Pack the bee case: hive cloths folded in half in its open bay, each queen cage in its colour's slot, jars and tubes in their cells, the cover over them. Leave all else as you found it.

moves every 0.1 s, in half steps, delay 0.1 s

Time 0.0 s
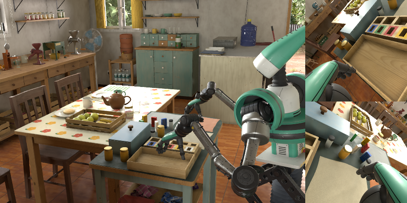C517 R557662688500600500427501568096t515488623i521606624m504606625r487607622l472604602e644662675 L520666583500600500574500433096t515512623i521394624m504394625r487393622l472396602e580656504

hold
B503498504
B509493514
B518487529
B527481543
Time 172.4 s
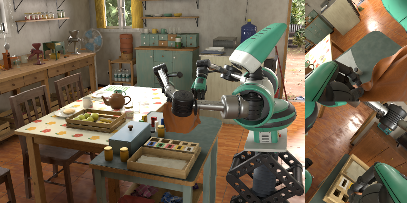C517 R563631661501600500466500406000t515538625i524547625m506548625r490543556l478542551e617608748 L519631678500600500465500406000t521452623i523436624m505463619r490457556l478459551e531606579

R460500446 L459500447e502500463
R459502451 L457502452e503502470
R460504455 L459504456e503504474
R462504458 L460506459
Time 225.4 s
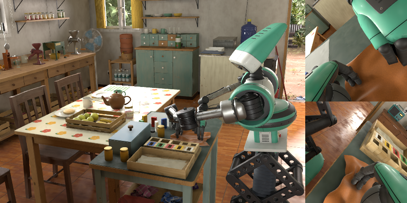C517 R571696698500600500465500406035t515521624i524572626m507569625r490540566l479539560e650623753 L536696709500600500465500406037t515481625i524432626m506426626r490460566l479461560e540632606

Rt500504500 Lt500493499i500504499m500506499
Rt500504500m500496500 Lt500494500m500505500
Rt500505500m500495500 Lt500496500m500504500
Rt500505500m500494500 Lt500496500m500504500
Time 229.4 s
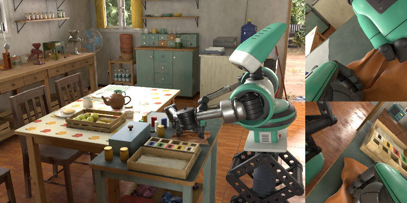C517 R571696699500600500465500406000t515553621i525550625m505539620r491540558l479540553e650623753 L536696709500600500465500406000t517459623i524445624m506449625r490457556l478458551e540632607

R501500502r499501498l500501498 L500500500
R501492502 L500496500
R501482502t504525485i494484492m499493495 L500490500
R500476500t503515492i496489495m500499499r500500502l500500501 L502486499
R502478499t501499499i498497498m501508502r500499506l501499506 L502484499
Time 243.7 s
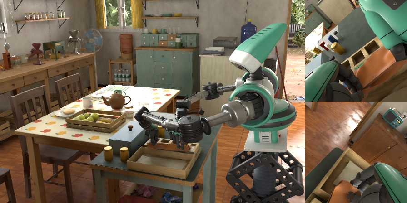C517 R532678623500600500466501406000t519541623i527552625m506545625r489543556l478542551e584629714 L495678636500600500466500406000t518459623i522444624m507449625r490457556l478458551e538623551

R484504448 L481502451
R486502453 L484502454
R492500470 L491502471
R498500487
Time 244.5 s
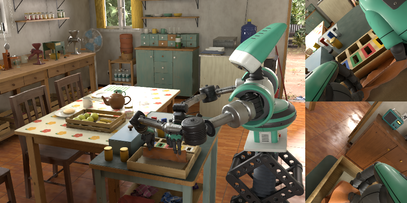C517 R528679613500600500465500406000t519541623i527552625m506545625r489543556l478542551e581630706 L492679626500600499466499406000t518459623i522444624m507449625r490457556l478458551e540623547

hold
R501500497 L498500501
R498502492 L495502494
R497506484e493496486 L493504486
R495508476 L492506479
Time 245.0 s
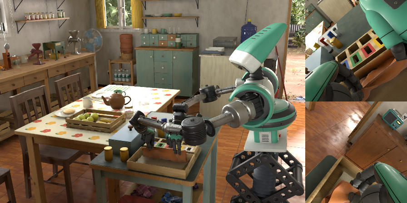C517 R528679612500600500465500406000t519541623i527552625m506545625r489543556l478542551e580630704 L491679625500600499466499406000t518459623i522444624m507449625r490457556l478458551e540624547

R492510475 L490508478
R494510474 L490510478
R495514476 L490512478
R495516476 L491516478
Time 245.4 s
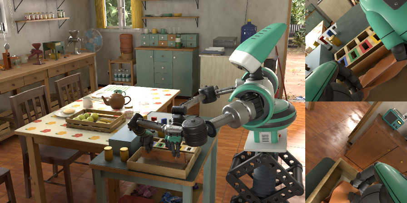C517 R526681607500600500465500406000t519541623i527552625m506545625r489543556l478542551e579630699 L489681620500600499466499406000t518459623i522444624m507449625r490457556l478458551e541624545

R495518476 L491518478
R493518477 L491520478501500502500e502496495
R494520478 L491520482e501498497
R496522482 L492520484
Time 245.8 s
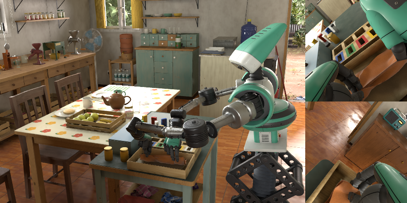C517 R524684602500600500465500406000t519541623i527552625m506545625r489543556l478542551e578631694 L488684616500600500466499406000t518459623i522444624m507449625r490457556l478458551e541624544

R498524483 L494522487
R498524487 L495522489
R499520489 L497520493
R501512493 L498512496
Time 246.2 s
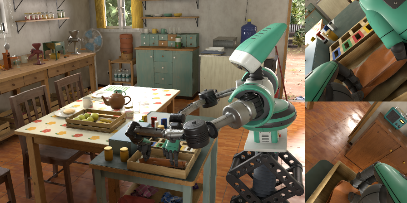C517 R523689600500600500465500406000t519541623i527552625m506545625r489543556l478542551e578633690 L487689613499600500466499406000t518459623i522444624m507449625r490457556l478458551e542626544

L498504501
R502502499
hold
hold
hold
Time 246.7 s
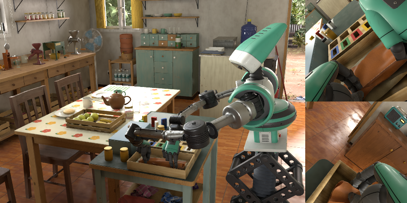C517 R523690599500600500465500406000t519541623i527552625m506545625r489543556l478542551e578634690 L486690612499600500466499406000t518458623i522444624m507449625r490457556l478458551e542626544

Rt501529485 Lt502469484
Rt500523489i494489495m498490492r500499502l500499501 Lt501476489i499511496m498513492r500500502l500500501
Rt498509497i496497498m499502497r500498506l501499502 Lt498491497i501505499m499503497r500501504l501502505
Rt496497501i498504500m500511500l501498507 Lt497503501i501499501m499495499r500502508
Rt496494502i499504500m500512501r500498507l501498505 Lt496506502i501499501m500493500r500501505l501502506
Rt496493502i499503500m501511501l500499503 Lt496507502i500499501m500494500l500501504
Rt498494501i499503500l500500502 Li500498500m500495500r500500502l500500503
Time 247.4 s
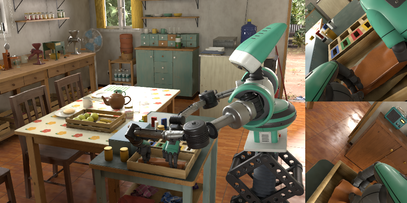C517 R523690599500600500466500406003t515538624i524556625m506556625r490540563l479539557e578634690 L486690612499600500466499406004t516462624i524443625m506444625r490459563l479461557e542626545

Rt500495500i500505500m500505500r500500502l500500502 Lt500505500i500496500m500495500r500500502l500500502
R500500500i500504500 Lm500497500r500500502
hold
Rm500503501l501500501 Lr500501501
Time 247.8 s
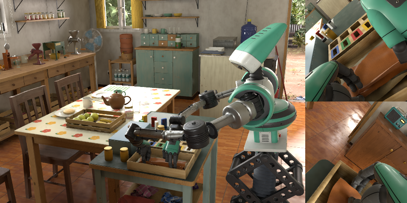C517 R523690599500600500465500406013t515532624i524561625m506560624r490540566l478539558e578634690 L486690613499600500466499406014t515468625i524439626m506439625r490459565l478461560e542626545

L500502500
Rt500497500i500502500m500506501 Lt500501500i500498500m500499500
Rt500496500i500504500m500509501 Lt500504500i500496500m500496500
hold
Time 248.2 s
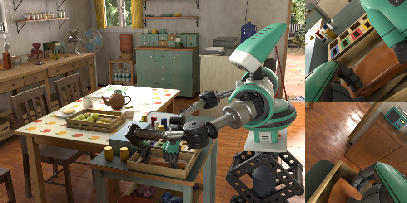C517 R523690599500600500465500406016t515531624i524563625m506560624r490540566l479539559e578634690 L486690613499600500466499406016t515468625i524438626m506438625r490460566l478461560e542626545

R499502498m500510502
Rm500510502
Rm500511503
Rt500498500i500502500m500513503 Lt500501500i500499500m500499500
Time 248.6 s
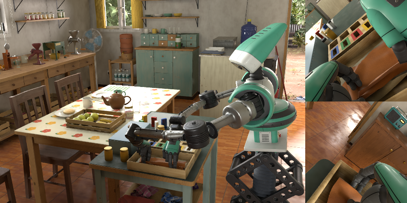C517 R523690600500600500465500406021t515528624i524566625m506562624r490540566l479539559e578634690 L486690613499600500466499406022t515472625i524435626m506435625r490460566l478461560e542626545

Rt500496500i500503500m500515503 Lt500503500i500496500m500496500
Rm500516502
Rm500516502
Rm500515502
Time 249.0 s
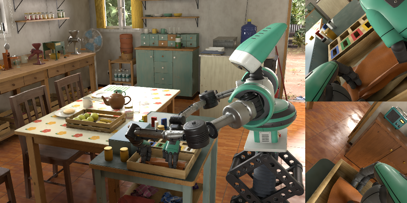C517 R523690600500600500465500406028t515525624i524568625m506567625r490540566l479539559e578634691 L486690613499600499466499406029t515475625i524431626m506431625r490460566l478461560e542626545

Rm500514502
hold
hold
Rm500508501
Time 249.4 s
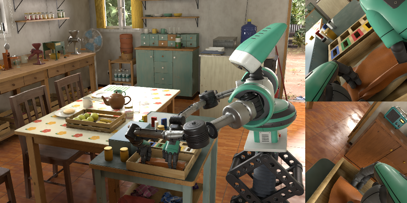C517 R523690600500600500465500406031t515525624i524569625m506573626r490540566l479539559e578634690 L486690613499600500466499406029t515475625i524431626m506431625r490460566l478461560e542626545

Rt501505499i500497499m500498499r500500499
Rt501511498i499495499m500493498r500500497l500500498
Rt502516496i499492498m500490497
Rt501513497r500500497l501500497
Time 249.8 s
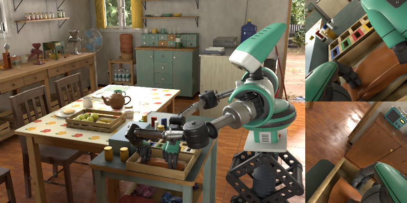C517 R523690599500600500465500406016t516534622i523564624m506567624r490540564l479539558e578634690 L486690612499600500466499406029t515475625i524431626m506431625r490460566l478461560e542626545

Rt499491502i501505501m501502501r500500502l500500502
Rr500500502l500500502
hold
Rm500501501r500500501l500500501
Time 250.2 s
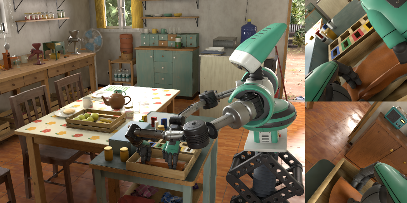C517 R523690599500600500465500406027t515527624i524568625m507569625r490540565l479539559e578634690 L486690613499600500466499406029t515475625i524431626m506431625r490460566l478461560e542626545

hold
L503500501
hold
hold
hold
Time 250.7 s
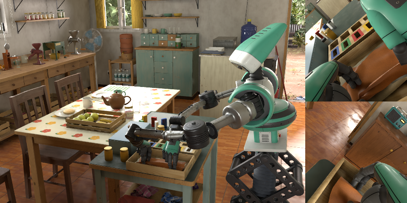C517 R523690599500600500465500406028t515525624i524569625m506569625r490540566l478539559e578634690 L486690613499600500466499406029t515475625i524431626m506431625r490460566l478461560e542626545

R502484499 L500484500
R503468501t500499500i500501500m500501500 L500468500t500501500
R501456502 L501458502
R502458504t500497500i500503500m500503500 L502458504t500502500i500499500m500499500
R504458509 L503458505t500503500i500498500m500498500
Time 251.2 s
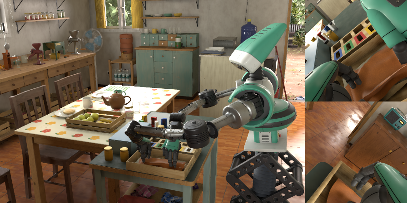C517 R523684599500600500465500406030t515525624i524569625m506570625r490540566l478539559e577631691 L486684613499600500466499406030t515475625i524431626m506431625r490460566l478461560e542624543

R508460516t500497500e498476523 L503458505t500502500
R510462522t500497500i500502500m500502500 L504462509t500503500i500497500m500497500
R513464527i500502500m500503500 L506464513m500498500
R516468532t501497500i500503500m500503500 L507470514t500504500i500496500m500496500
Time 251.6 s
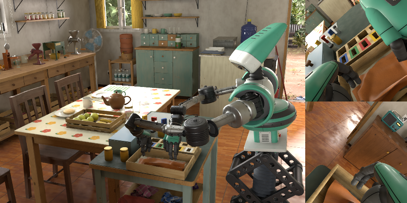C517 R525676603500600500465500406036t514521624i524572625m506572625r490540566l478539559e578627697 L487676614499600500466499406035t515478625i524428626m506428625r490460566l478461560e542621543

R515472531 L505474515
R510484520 L503484510m500498500
Rt500499500 L502492504
hold
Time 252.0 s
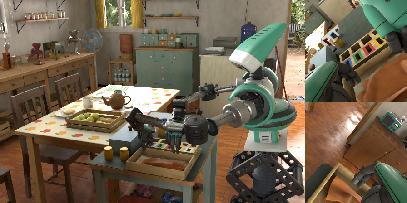C517 R527671608500600500465500406041t515519624i524575625m506575625r490540566l478539559e579626702 L488671617499600500466499406042t514481625i524425626m506425625r490460566l478461560e541621543

hold
hold
hold
L502506508500488500500t501499500i500501500m500501500
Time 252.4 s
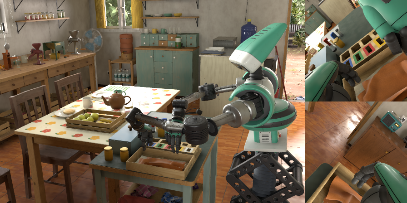C517 R527671608500600500465500406041t515519624i524575625m506575625r490540566l478539559e578626702 L488671617499600500466500406042t514481625i524425626m506425625r490460566l478461560e541621543

L502514514500476500500
L504522518500468500500t500498500i500502500m500502500
L505526520502466499500t500498500i500502500m500502500e508500485
L505532520502464499500t500494499i500503499m500502499
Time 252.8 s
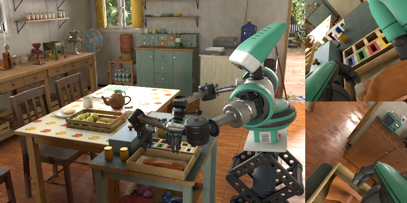C517 R527671608500600500465500406041t515519624i524575625m506575625r490540566l478539559e578626702 L488675620500600500482500402039t515480625i524426626m506426625r490460566l478461560e543621541

L502536517500462500500t500498500i500502500m500502500
L505540515500464500500t500495499i500503499m500502499
L504540513500468500500t500501500i500501500m500501500
L505544511500478500500
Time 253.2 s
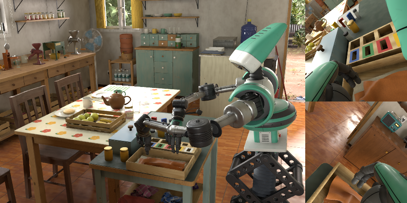C517 R527671608500600500465500406041t515519624i524575625m506575625r490540566l478539559e578626702 L489682623500600500508500400032t515476624i524429625m506429625r490460566l478461560e545622538

L503544507500486500500i500499501m500500501
L503528505i500499500
L501510502
hold
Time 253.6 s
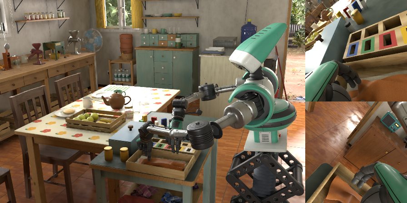C517 R527672608500600500465500406041t515519624i524575625m506575625r490540566l478539559e578626702 L490690625500600500517500401034t515477624i524429625m506429625r490460566l478461560e545624539

hold
hold
L504508500
L508514503
L510516502
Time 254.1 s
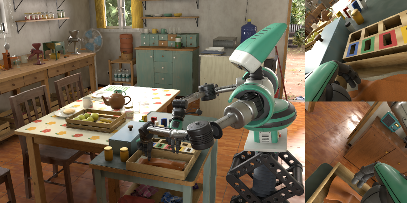C517 R527671608500600500465500406041t515519624i524575625m506575625r490540566l478539559e578626702 L490690625500600500516500401034t515477624i524428625m506429625r490460566l478461560e545625539

L505510502
L502506499
hold
hold
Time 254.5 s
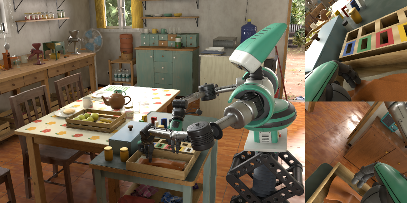C517 R527671608500600500465500406041t515519624i524575625m506575625r490540566l478539559e578626702 L491693625500600500516500401034t515477624i524428625m506429625r490460566l478461560e545625539

Lt500498500i500502500m500503500
Lt500496500i500504500m500505500
Lm500505500
Lt500496500i500504500m500505499
Lt500497500i500504500m500505499
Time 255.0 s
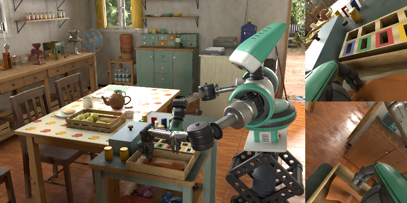C517 R527671608500600500465500406041t515519624i524575625m506575625r490540566l478539559e578626702 L491692625500600500516500401026t515474624i524432625m506434625r490460566l478461560e545625539

Lt500497500i500504500m500505500
Lt500497500i500504500m500504500
Lt500497500i500504500m500504500
Lt500497500i500504500m500505500
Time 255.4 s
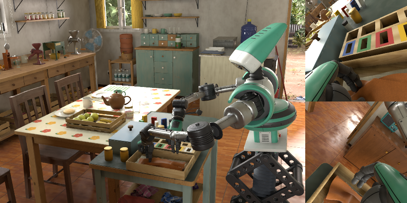C517 R527671608500600500465500406041t515519624i524575625m506575625r490540566l478539559e578626702 L491692625500600500516500401018t515471624i524437625m506439625r490460566l478461560e545625539

Lt500496500i500504500
Li500504500m500504500
Lt500496500i500504500m500505500
Lt500496500i500505500m500505500
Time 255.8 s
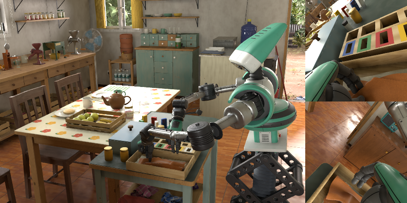C517 R527671608500600500465500406041t515519624i524575625m506575625r490540566l478539559e578626702 L491692625500600500516500401009t515467624i524441625m506444625r490460566l478461560e545625539

Lt500496500i500505500m500505500
Lt500496500i500505500m500505500
Lt499496500i500505500m500505500
Lt500495500i500506500
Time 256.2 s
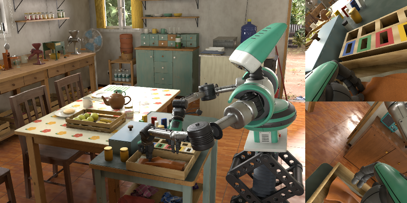C517 R527671608500600500465500406041t515519624i524575625m506575625r490540566l478539559e578626702 L491692625500600500516500401001t515464625i524446626m506450626r490460566l478461560e545625539

Lt500494500i499506499
Lt500495499
Lt501482494i497509497m499510495r500500499l500500499
Lt503469486i495514494m498516491r500500497l501500497
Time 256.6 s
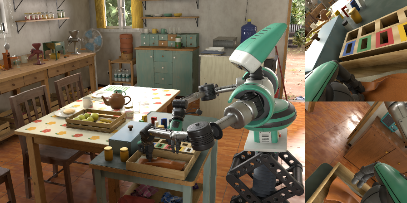C517 R527671608500600500465500406041t515519624i524575625m506575625r490540566l478539559e578626702 L491692625500600500516500401000t515464626i524450626m507450627r490460566l478461560e545625539

Lt505460479i494519491m496520487
Lr500500497
Li498519491r500500497l501499497
Lm497519488
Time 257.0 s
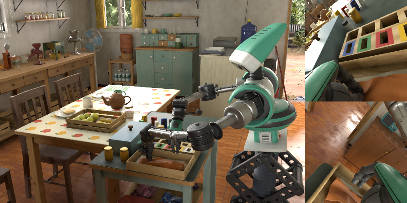C517 R527671608500600500465500406041t515519624i524575625m506575625r490540566l478539559e578626702 L491692625500600500516500401000t516461625i522452625m507451626r490460562l479461557e545625539

Lr500500497
Lr500499497l500500498
Ll500500498
Lr500499498l500500498
